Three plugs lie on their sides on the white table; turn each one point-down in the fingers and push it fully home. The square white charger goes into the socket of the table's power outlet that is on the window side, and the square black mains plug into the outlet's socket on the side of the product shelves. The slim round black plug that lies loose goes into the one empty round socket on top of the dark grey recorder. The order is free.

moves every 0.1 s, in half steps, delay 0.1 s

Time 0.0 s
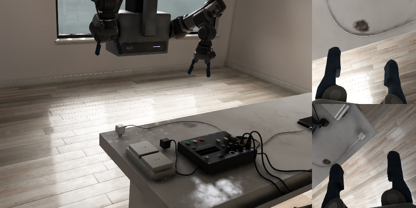C522 R462577557509599491401509493072e465513620 L556605604491599490400491497072e575533663

hold
B500500498
B500500493
B500500485
B500499477
B500499470
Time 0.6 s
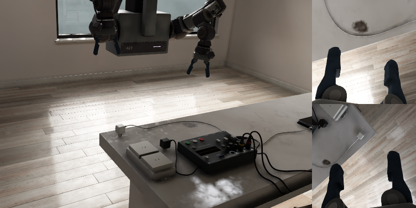C522 R460577558509599491401509495072e464513620 L555605603491599491400491499072e575533661

B500499463
B500499456
B500499450
B500499444
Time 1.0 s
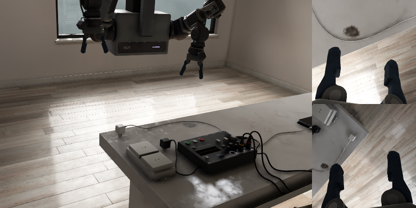C522 R445577561508599490401509507072e457513623 L545605595490599492401491511072e572533651

B500498439
B501498434
B501498430
B501498426
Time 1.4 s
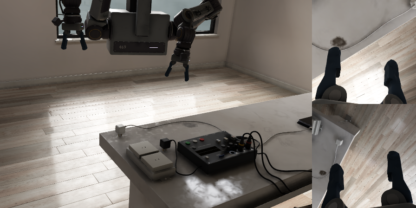C522 R426577568507599489403509522072e446513628 L530605586489599493404491526072e564533634

B500498423
B500498421
B501498419
B501498418
